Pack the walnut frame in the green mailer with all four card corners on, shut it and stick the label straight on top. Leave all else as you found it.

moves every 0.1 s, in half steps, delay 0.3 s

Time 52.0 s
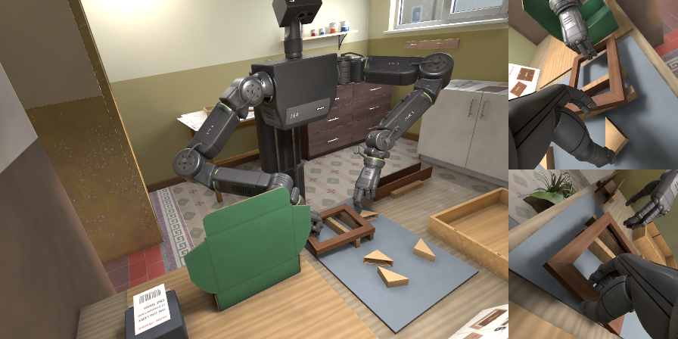C525 R521638419493598484595511530018t513525604i519555605m504556604r491536547l482535543e436578445 L574628444510599510569487571064t513499604i520422605m505423605r492466555l482467550e642538483

hold
hold
L500516502
L500534502
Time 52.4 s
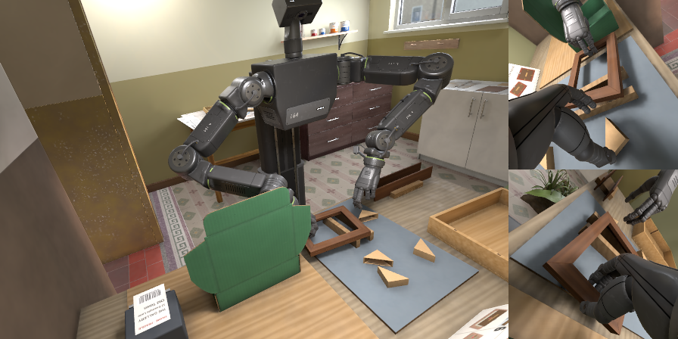C525 R518639418493598484595511528018t513524604i519555605m504555604r491536547l482535543e434576446 L574628444510599510569487571064t513499604i520422605m505423605r492466555l482467550e642538483

L500552502
L500562502
L500562502
L500556502500500500500
Rt501526490 L500546502
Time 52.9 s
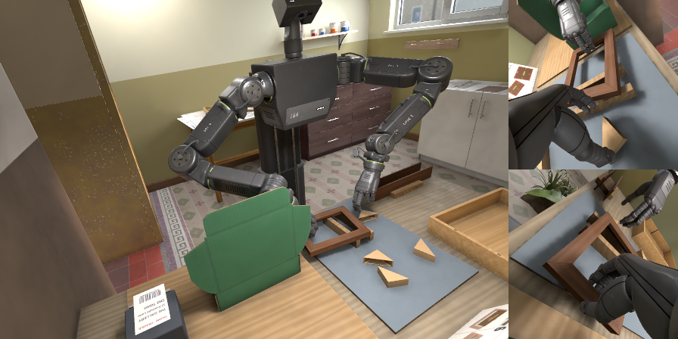C525 R518639418493598484595511528018t513524604i519555605m504555604r491536547l482535543e434576446 L574632444510599510569486571064t513499604i520422605m505423605r492466555l482467550e641542483

L500536502
L500524502
hold
hold
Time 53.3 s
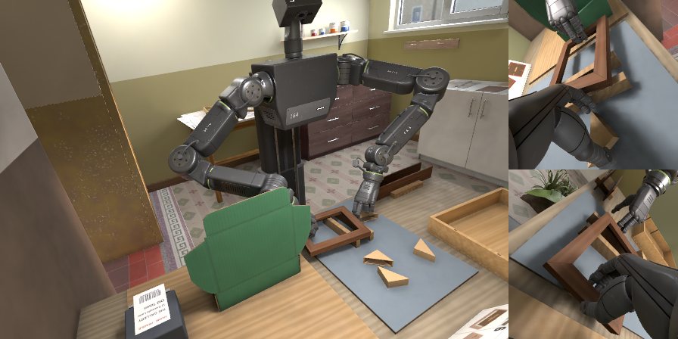C525 R518638418493598484595511528018t513524604i519555605m504555604r491536547l482535543e434576446 L574641444510599510570486571064t513499604i520422605m505423605r492466555l482467550e640549483

R500498500 Lm501497500
hold
Lm501496499
Lt500494500i500506500m500505500
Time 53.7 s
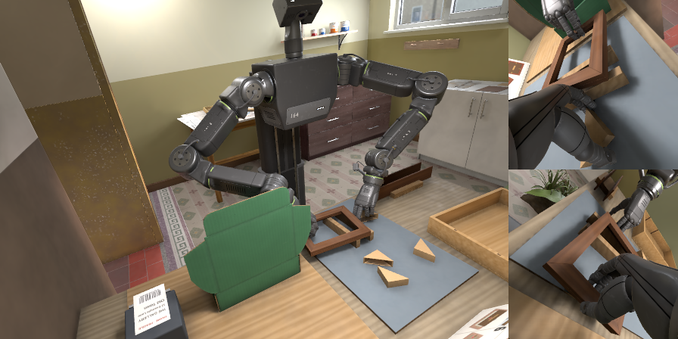C525 R518638419493598484595511528018t512524604i519555605m504555604r491536547l482535543e434576446 L574644444509599509569487571063t513499604i520422605m505424605r492466555l482467550e639552483

Lt500489500i500512500m500511500
Lt500488500i500513500m500512500
Lt500489500i500512500m500511500
Lt500491500i500505500m500506500
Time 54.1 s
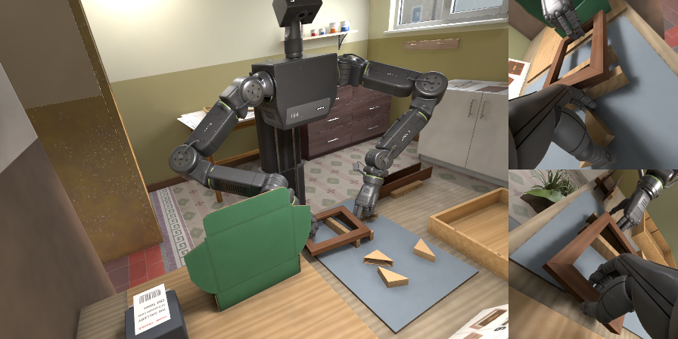C525 R519638418493598484595511528018t512524604i519555605m504555604r491536547l482535543e434576446 L575644444509599509569487571062t513498604i520423605m505425605r492466555l482467550e639552484

Rm501487495 Lt500502500i500505500m500500499
Lt500497500i499500500m500503499r500500499l501500499
Lr500500498l501500498
Lt501494499m500504499r500500497
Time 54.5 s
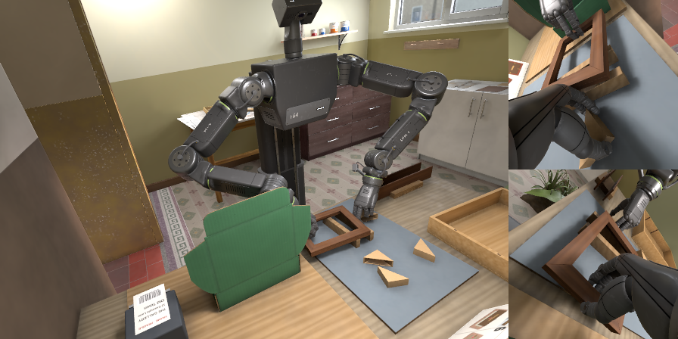C525 R518638418493598484595511528018t511524604i519555605m504555604r491536547l482535543e434576446 L574645444510599510569486571041t513489605i520437605m505435606r492466555l482467550e639552483

Li500501499l500500498
Rt503525490m499488496
Lt500495500i500502500r500499498l500499499
Lt500496500l500499499
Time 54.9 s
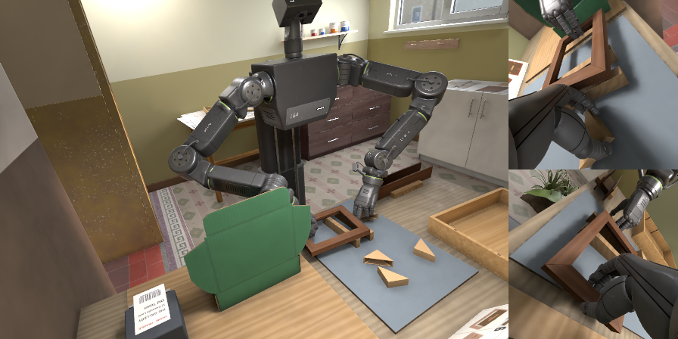C525 R518638418493598484595511528018t512524604i520555605m506555605r491536547l482535543e434576446 L574645444510599510569486571041t513489605i520437605m505435606r492466554l482467549e639552483

Lt500497500i500503500m500502500
Lt500497500i500503500m500503500
Lt500496500
Li500503500
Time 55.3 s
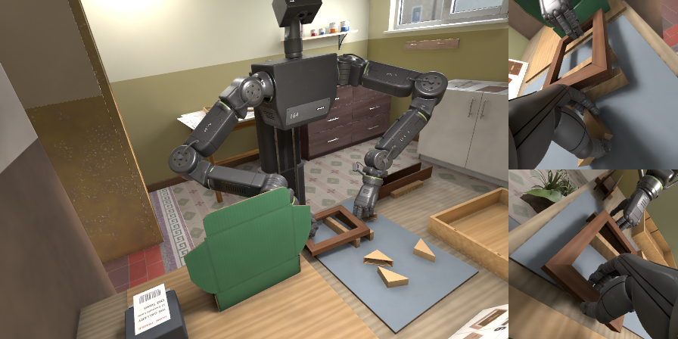C525 R518638418493598484595511528018t512524604i520555605m505556605r491536547l482535543e434576446 L574645444510599510569486571036t513486604i520437605m505438604r492466551l482466547e639552483

Lt500496500m500502500
Lt500496499i499503499m500502500
Lt500496499i499503499
L502496502t500495499m501502500
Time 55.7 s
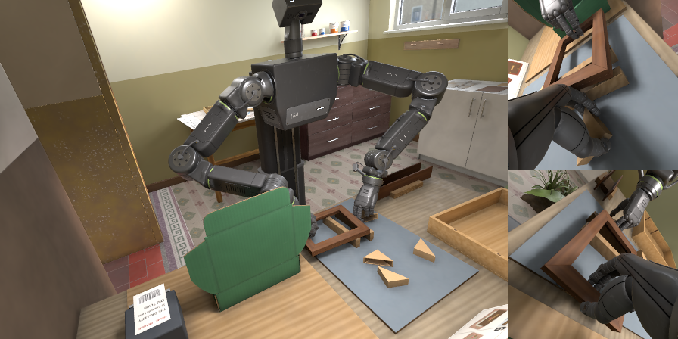C525 R518638418493598484595511528018t512524604i520555605m505556605r491536547l482535543e434576446 L574645444510599510569486571033t513485605i520439605m505441605r492466551l482466547e639552483

L502486502i500503500
L502470502
L500454502
L500442502
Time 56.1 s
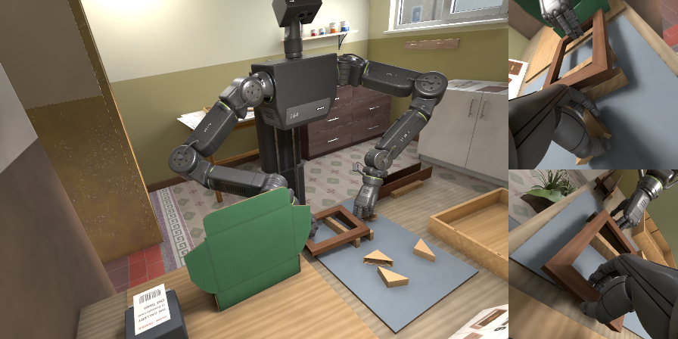C525 R518638418493598484595511528018t512524604i520555605m505556605r491536547l482535543e434576446 L574645444510599510569486571031t512484604i520441605m505442605r492466551l482466547e639552483

L499424504500502500500
Rt504525490m499487495 L498408510504506501500
L494390519508516500500e507400495
R502498502 L492382531515526499500e504398503
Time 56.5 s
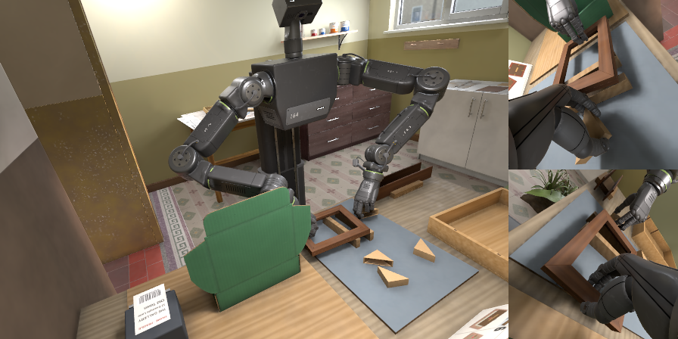C525 R518638418493598484595511528018t512524604i520555605m505556605r491536547l482535543e434576446 L574639444510599510569486571030t512484604i520441605m505442605r492466551l482466547e640548483

R511498504500498500500 L488392540519536498500t502496500e505416507
R523498509500496500500 L484412548523542498500e499436504
R533496511500494500500 L482444551523546498500e489456492
R538496512500492500500 L482470551523548496500
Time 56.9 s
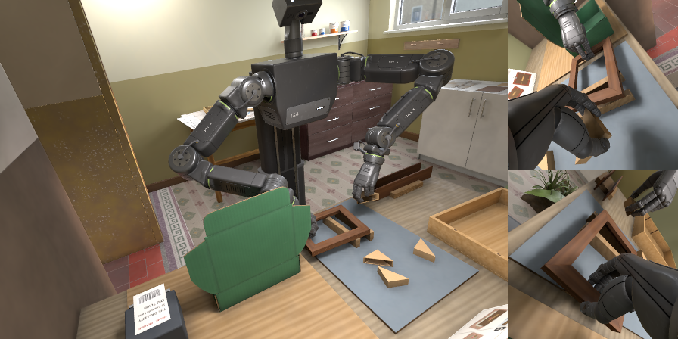C525 R518638418493598484595511528018t512524604i520555605m505556605r491536547l482535543e434576446 L574622446511599512574484565030t512484604i520441605m505442605r492466551l482466547e642534483

R543496511500490498500 L482490551524548494500
R543498511500490498500 L482502549524546494500
R541496510500492498500 L482524547522542494500
R535496511500492498500 L483550544518536493500i499502500m500501500
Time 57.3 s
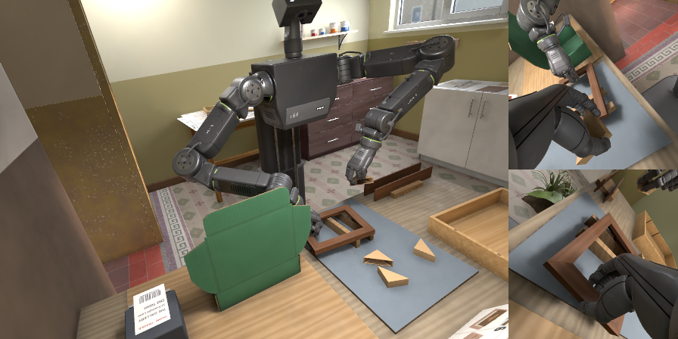C525 R523638419493598484595512530018t513524604i519555605m504555605r491536547l482535543e437579445 L571611454516597520587476544030t513485605i520441605m505442605r492466551l482466547e641525483

R523496507 L487580534513528495500
L491598523509518496500t500497500
R505498503 L495592513505512497500i500502499e483580484
L498572510i500501499m500500501r500500501e493566496
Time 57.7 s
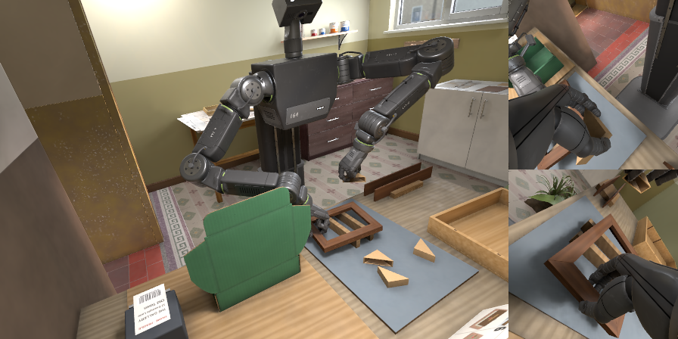C525 R529638421495599484593511535018t514524604i519555605m504555605r491536547l482535543e442583444 L569614461525593527593469518030t513485605i520441605m505442605r492466551l482466547e637527478

L500542508t500498500l500500501
Lr500500502
Rt500525490m500489496 Ll500501501
L500500502t500499500l501501501
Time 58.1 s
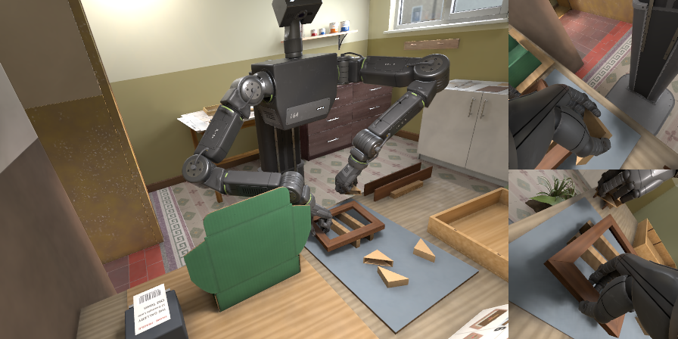C525 R531638421495599484593510536018t514524604i519555605m504555605r491536547l482535543e444584444 L568628464530591528594466509031t513485605i520441605m505442605r492466551l482466547e633539474

Lm500499500r500500501
hold
L503502496502500500500i499500501l500500501
L506506489506500501500
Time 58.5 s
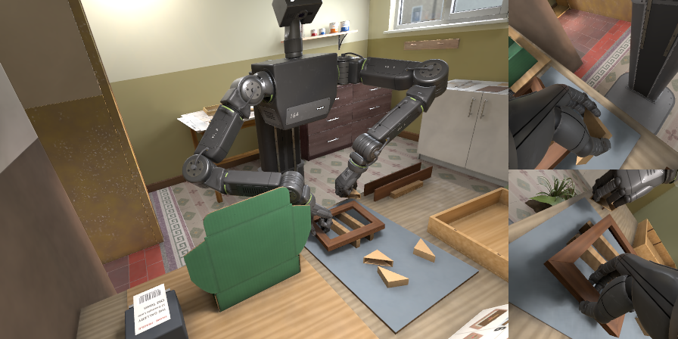C525 R531638421495599484593510536018t513524604i519555605m504555605r491536547l482535543e444584444 L568631464530591528594466508031t513485605i520441605m505442605r492466553l482467548e633541474

L508508481510498502500t501498499
L507508475510498502500
L503508474508498502500
L496508477i500501499m500501500
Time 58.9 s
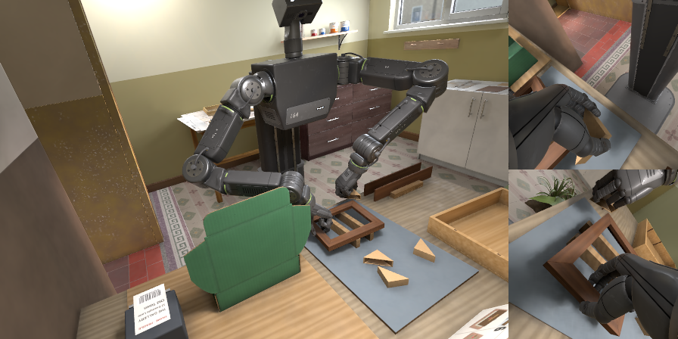C525 R531638421495599484593510536018t513524604i519555605m505555605r491536547l482535543e444584444 L568631464530591529594466508032t513485605i520441606m505442605r492466554l482467549e633542474

L495508485497500504500t500496500i500502499l500500499
L495508493493500505500m500502500r500500499
L498508500486500507500t500495500i500502500r500500498l500500498
L502508502482500509500m500502499
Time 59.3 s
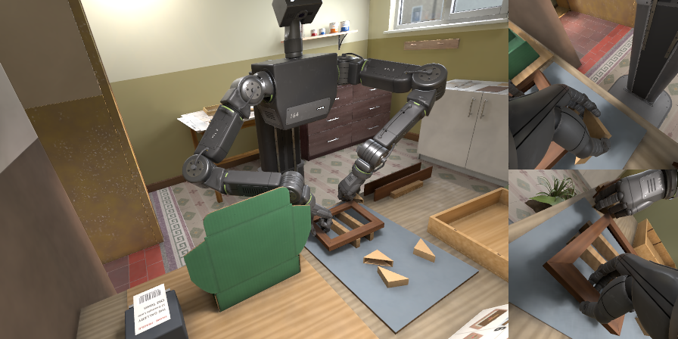C525 R531638421495599484593510536018t512524604i519555605m505555605r491536547l482535543e444584444 L569633459529590534594467507031t513485604i520441606m505442605r492466554l482467549e632545473

L501506504477502512500i500502500r500500498l500499498
Rt501524491i499487496 L501504504475502511500t499496500m500501500e522496521
L501502504477502514500t499497500i500501500l501500500
L501502504479500512500t498498500r500500501l501500501
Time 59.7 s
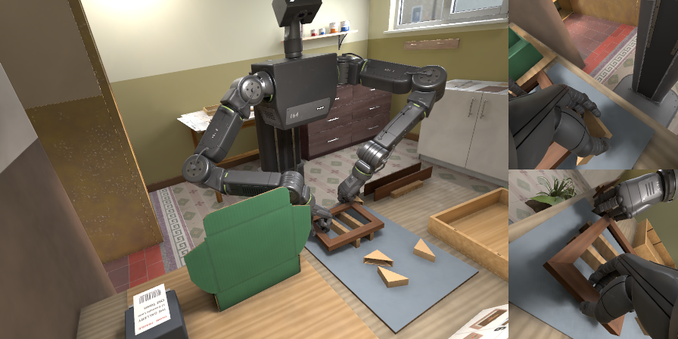C525 R531638421495599484593510536018t512524604i519555605m505555605r491536547l482535543e444584444 L568634458526592529595471509030t514484605i520441605m505443605r492466552l482467547e633546474

Rt501523491 L500502500484500509500r500500502e521514527
Rm500489496 L496500497489500506500t498498499m501499500l500500502
Rt501522491m500490496 L493500493t499498499e504520511
Ri498488496 L492500490r500500501
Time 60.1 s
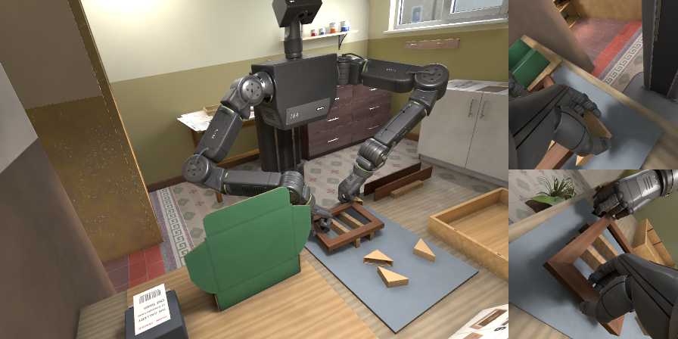C525 R531638421495599484593510536018t512524604i520555605m505555605r491536547l482535543e444584443 L568635458519597516597478512029t514485605i520442605m505443605r492466551l482467547e637545478

L492498490t499498500
Rt501525490i498487495m500489496 L489498492i499500500
Rt501526490i498486495 L491498494r500500501
Rt501527489m500488496
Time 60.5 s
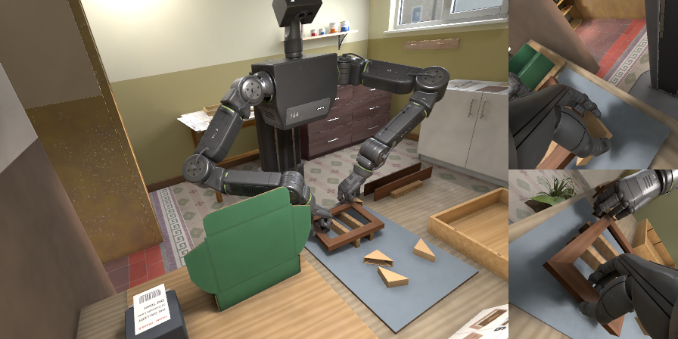C525 R531638421495599484593510536019t513524604i520555605m505555605r491536547l482535543e444584443 L567635457517598512597482513030t514485605i520442605m505443605r492466553l482467548e638548480

hold
hold
Ll500500501
hold
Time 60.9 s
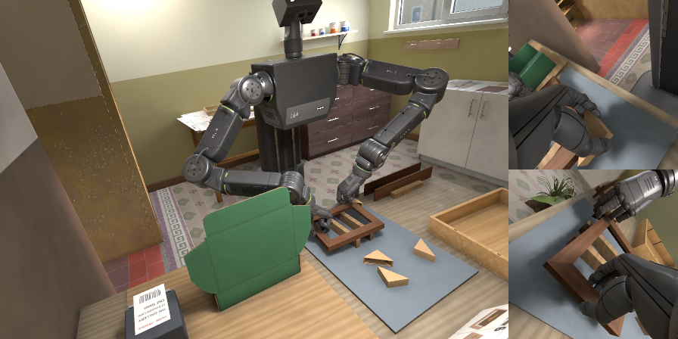C525 R531638421495599484593510536018t512524604i520554605m505555605r491536547l482535543e444584444 L566635455517598512597481513031t514486605i520442605m505443605r492466554l482467549e637548479

Rt501526490m500489496 Lt499498500
Lt500499500l500500499
Lt500501500i500499500l500500499
Rt501525491i499487496 Li500498500m500498500
Lt500502500i500497500m500497500
Lt500503500i500497500m500496500
Rt501524491i498488495m499490496 Lt500506500i500492500m500491500
Rt501522492i498489496 Lt499510499i500485499m500484500l500500501
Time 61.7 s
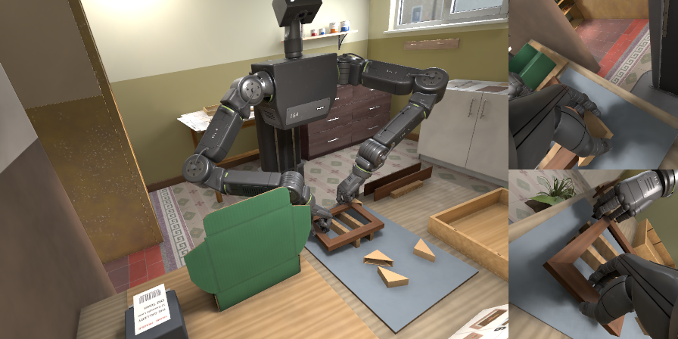C525 R531638421495599484593510536018t513524604i520554605m505555605r491536547l482535543e444584444 L566635455517598512597482513032t514487605i520442605m505443605r492466554l482467549e637548479

Rt501521492m500491497 Lt499513500i500478499m500476500r500500501
Rt501522492 Lt499513499i499477497m500474498
Rt501523491m500490496 L500500502t499507500i499490500
Rt501524491i498488496 Li499500501m500498501
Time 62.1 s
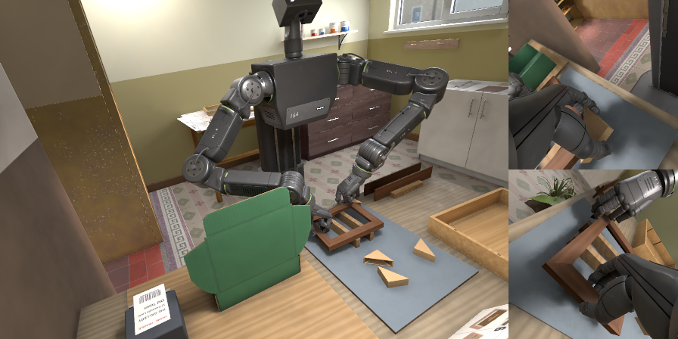C525 R531638421495599484593510536019t512523604i520554605m505555605r491536547l482535543e444584444 L566635455517598512597482513046t514492605i521433605m505435604r492466554l482467549e637548479

Rm499489496 Li500505502m500506502
Lt500499500m500508502
Li500502500
L496494501
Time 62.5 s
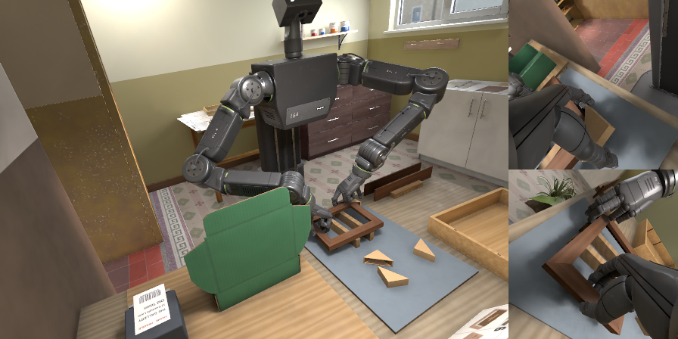C525 R531638421495599484593510536019t512524604i520554605m505555605r491536547l482535543e444584444 L566635455517598512597482513079t513504605i520415605m505411603r492466555l482467550e637548479

L492486500
L492472500
L496460501500496500500
L498464502502486500500
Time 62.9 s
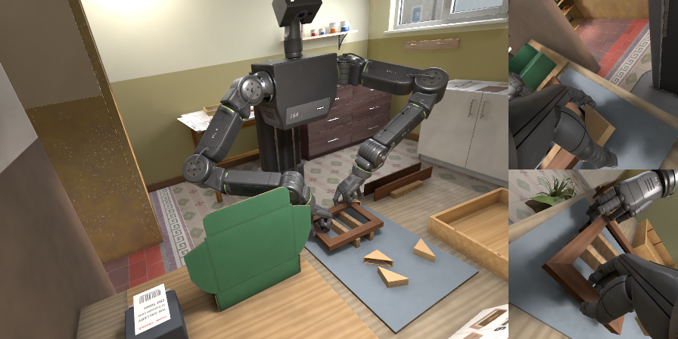C525 R531638421495599484593510536019t512524604i520554605m505555605r491536547l482535543e444584444 L566635455517598512597482513072t512503605i520419605m505418605r492466555l482467550e637548479

L500474500502474502500
L500486498503464505500
L503494496503458507500
L503498496503454507500
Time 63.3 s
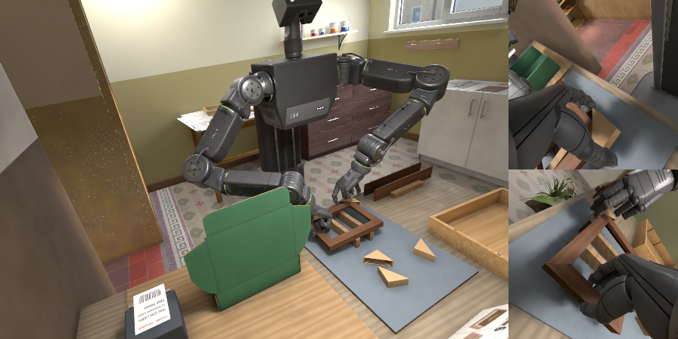C525 R531638421496599484593510536019t512524604i520554605m505555605r491536547l482535543e444584444 L565630455517598512597482515071t513503605i520419605m505418605r492466555l482467550e638546479

L503500496501452506500
L501500496501452506500
L501498496501452506500
Rt503524491i498487495m500488495 L503498496501452506500e514526531
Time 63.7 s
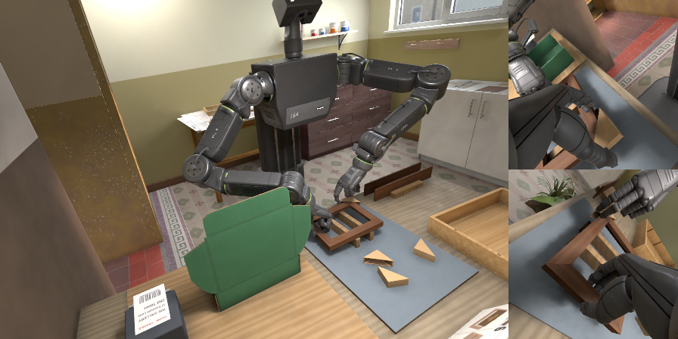C525 R531638421496599484593510536019t512524604i520554605m505555605r491536547l482535543e444584444 L565628454511598517592484535071t513503605i520419605m505418605r492466555l482467550e640547483

L503498496501452506500
L502500498501452506500
L501500496499452506500
Rt503525490i498487495 L502500498499452506500
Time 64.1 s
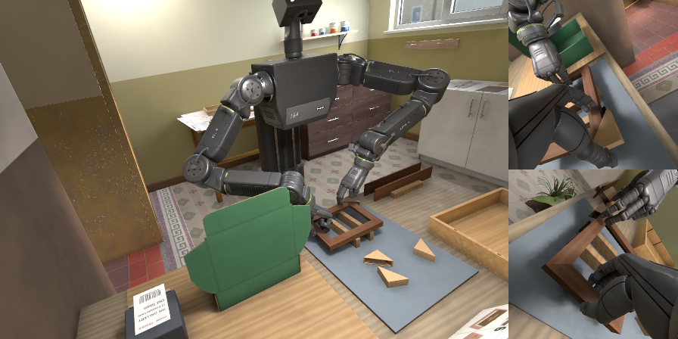C525 R531638421496599484593510536018t512524604i520554605m505555605r491536547l482535543e444584444 L565628453503598520580486558071t513503605i520419605m505419605r492466555l482467550e643551488

L503500496498452508500
L503500496498452508500
Rt503526490 L501500496496454507500
Ri498486495m500487495 L500500498497456505500
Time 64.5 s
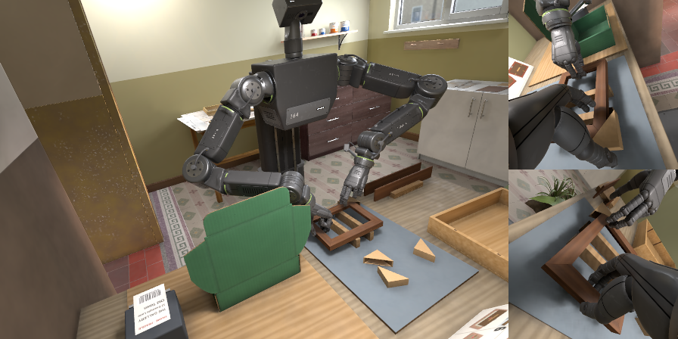C525 R531638421495599484593510536018t512524604i520554605m505555605r491536547l482535543e444584443 L565628452494598519562488578071t513503605i520419605m505419605r492466555l482467550e645557494

L500500500497460505500
Rm499488495 L502500500497468504500
L502500500498476502500
L500498502500486502500
